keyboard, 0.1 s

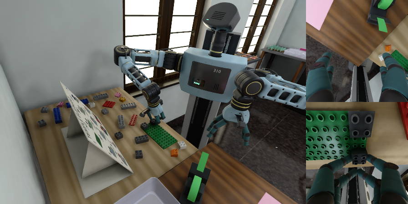R 69 595 771, 21 94 26, -64 -7 76, 27, tips 18 -16 128, 19 27 132, -19 7 127, -19 -6 127. L 319 434 492, 0 100 1, -97 0 25, 112, tips 19 66 131, 19 -66 131, -19 -66 131, -19 66 131. Base. Camera 624, 4 53 85, 100 -8 0

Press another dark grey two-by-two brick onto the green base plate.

R> r4 z10 thumb 0 -5 1 index 0 5 0 middle 0 8 1 ring 0 -8 1
